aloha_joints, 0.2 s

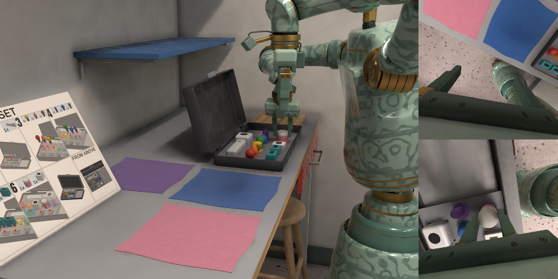R joints 99 26 -98 128 -133 118 -16, 355 -110 60, -4 -20 -98, -98 20 0, 39. L joints 18 129 4 121 156 -93 54, 383 376 267, 0 0 -100, 0 -100 0, 110. Torso joints 221. Base. Camera 438 1433 469, 11 -96 -27, -99 -11 -1
[0.311, 2.253, 0.068, 2.109, 2.724, -1.622, 0.947, 1.00, 1.735, 0.459, -1.703, 2.227, -2.330, 2.059, -0.280, 0.35, 0.221, 0.000, 0.000, 0.000]

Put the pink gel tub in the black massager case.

[0.312, 2.253, 0.068, 2.109, 2.724, -1.622, 0.947, 1.00, 1.721, 0.457, -1.716, 2.223, -2.344, 2.047, -0.273, 0.32, 0.221, 0.000, 0.000, 0.000]
